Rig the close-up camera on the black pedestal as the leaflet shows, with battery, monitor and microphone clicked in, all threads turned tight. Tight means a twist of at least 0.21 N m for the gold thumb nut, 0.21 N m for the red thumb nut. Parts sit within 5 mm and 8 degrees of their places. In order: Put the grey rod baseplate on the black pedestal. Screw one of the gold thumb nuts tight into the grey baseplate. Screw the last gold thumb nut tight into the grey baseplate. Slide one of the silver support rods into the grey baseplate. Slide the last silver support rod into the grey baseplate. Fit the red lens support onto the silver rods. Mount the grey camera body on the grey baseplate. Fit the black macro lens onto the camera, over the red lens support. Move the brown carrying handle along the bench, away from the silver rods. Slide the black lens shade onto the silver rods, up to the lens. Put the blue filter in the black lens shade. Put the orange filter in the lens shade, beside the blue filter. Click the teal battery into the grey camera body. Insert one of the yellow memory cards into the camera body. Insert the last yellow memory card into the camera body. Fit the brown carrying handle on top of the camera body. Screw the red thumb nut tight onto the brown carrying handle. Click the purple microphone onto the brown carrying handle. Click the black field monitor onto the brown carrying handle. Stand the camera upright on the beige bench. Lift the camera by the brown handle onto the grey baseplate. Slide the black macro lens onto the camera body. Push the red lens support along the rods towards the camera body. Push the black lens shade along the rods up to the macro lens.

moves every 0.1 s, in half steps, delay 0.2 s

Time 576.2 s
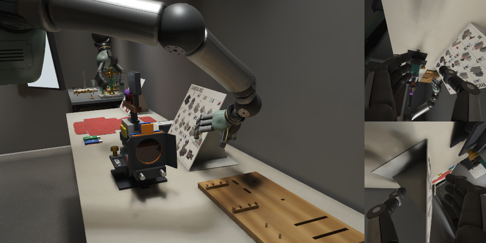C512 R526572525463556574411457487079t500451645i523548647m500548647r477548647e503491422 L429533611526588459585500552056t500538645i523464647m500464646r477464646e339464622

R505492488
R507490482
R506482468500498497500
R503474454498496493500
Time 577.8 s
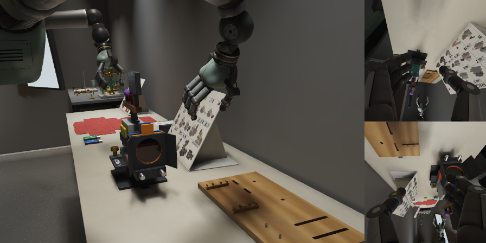C512 R518537465475586545411498455080t500451645i523548647m500548647r477548647e483462377 L429533611526588459585500552056t500538645i523464647m500464646r477464646e340464622

R496490486
hold
hold
hold
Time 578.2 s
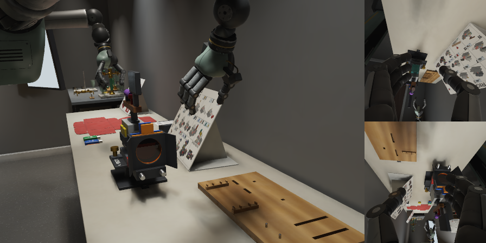C512 R517533458476588541414500450080t500451645i523548647m500548647r477548647e482461376 L430533611526588459585500552056t500538645i523464647m500464646r477464646e340464622

R497498497
hold
hold
hold
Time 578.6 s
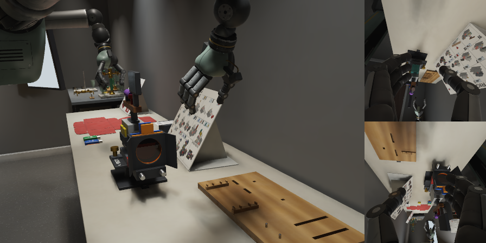C512 R517533458476588541414499450080t500451645i523548647m500548647r477548647e482461376 L430533611526588459585500552056t500538645i523464647m500464646r477464646e340464622

hold
hold
hold
hold
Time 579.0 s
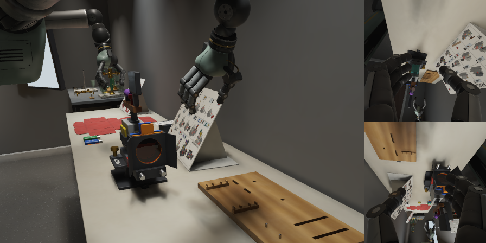C512 R517533458476588541414499450080t500451645i523548647m500548647r477548647e482461376 L430533611526588459585500552056t500538645i523464647m500464646r477464646e340464622

hold
hold
hold
hold
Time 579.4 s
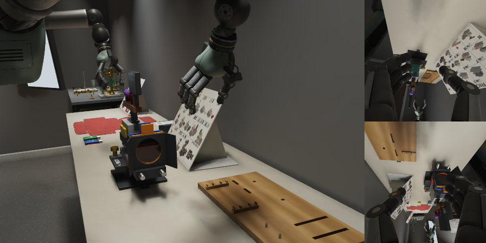C512 R517533458476588541414499450080t500451645i523548647m500548647r477548647e482461376 L430533611526588459585500552056t500538645i523464647m500464646r477464646e340464622

done
